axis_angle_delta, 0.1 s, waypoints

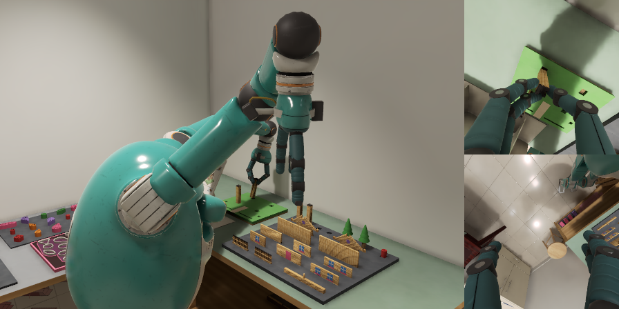R 307 -437 525, 0 0 -100, 0 100 0, 126, tips 0 -75 146, 12 74 147, -12 74 147. L 319 749 103, -21 1 -98, 88 -44 -20, 6, tips 0 15 145, 12 -12 147, -12 -5 145. Base. Camera 200 -1184 789, 1 96 -28, 100 -1 0

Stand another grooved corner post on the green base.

right position: 0.1 0.1 0.0; rotation: -0.34 0.93 0.18 0.2
left position: 0.3 0.1 -0.3; gripper: 0.0; thumb: 0.0 -0.4 -0.1; index: 0.0 0.6 -0.3; middle: 0.0 0.0 0.0
base: 0.0 0.0 0.0
